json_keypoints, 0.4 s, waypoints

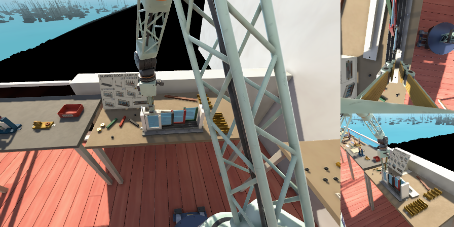R 696 283 203, 0 0 -100, -100 0 0, 15. Base. Camera 62 205 783, 72 -5 -69, -7 -100 0
{"arm": {"points": [696.3, 282.8, 322.6, 713.8, 282.6, 202.6, 679.2, 282.5, 202.5]}, "base": [0.0, 0.0, 0.000]}

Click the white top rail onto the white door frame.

{"arm": {"points": [697.0, 283.8, 307.2, 707.3, 283.5, 187.2, 687.3, 283.5, 187.2]}}
